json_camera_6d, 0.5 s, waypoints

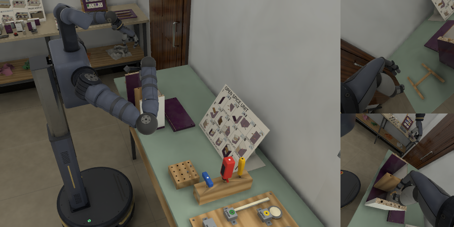R -140 -143 1656, 0 78 62, -20 -61 76, 0, tips 15 36 125, 16 56 126, 6 44 73, -10 41 65, -21 39 58. L -262 -440 2022, -1 78 62, -99 8 -12, 36, tips 15 -21 124, 23 -72 125, 6 -72 125, -10 -40 66, -22 -39 60. Base. Camera 2086, 1 -78 -63
{"right": {"position": [-0.140, -0.143, 1.656], "rotation": [-0.979, 0.129, -0.159, -0.205, -0.611, 0.765], "gripper": 0.000, "thumb": [0.015, 0.036, 0.125], "index": [0.016, 0.056, 0.126], "middle": [0.006, 0.044, 0.073], "ring": [-0.010, 0.041, 0.065], "little": [-0.021, 0.039, 0.058]}, "left": {"position": [-0.262, -0.440, 2.022], "rotation": [0.139, 0.620, -0.772, -0.990, 0.079, -0.115], "gripper": 0.036, "thumb": [0.015, -0.021, 0.124], "index": [0.023, -0.072, 0.125], "middle": [0.006, -0.072, 0.125], "ring": [-0.010, -0.040, 0.066], "little": [-0.022, -0.039, 0.060]}, "base": [0.000, 0.000, 0.000]}

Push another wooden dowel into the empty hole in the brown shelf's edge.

{"right": {"position": [-0.181, -0.175, 1.734], "rotation": [-0.961, 0.176, -0.215, -0.278, -0.606, 0.746], "gripper": 0.000, "thumb": [0.015, 0.037, 0.123], "index": [0.016, 0.054, 0.125], "middle": [0.006, 0.044, 0.073], "ring": [-0.010, 0.041, 0.065], "little": [-0.021, 0.039, 0.059]}, "left": {"position": [-0.261, -0.441, 2.022], "rotation": [0.139, 0.619, -0.773, -0.990, 0.079, -0.114], "gripper": 0.036, "thumb": [0.015, -0.021, 0.124], "index": [0.023, -0.071, 0.125], "middle": [0.006, -0.072, 0.125], "ring": [-0.010, -0.041, 0.065], "little": [-0.021, -0.039, 0.060]}, "base": [0.000, 0.000, 0.000]}
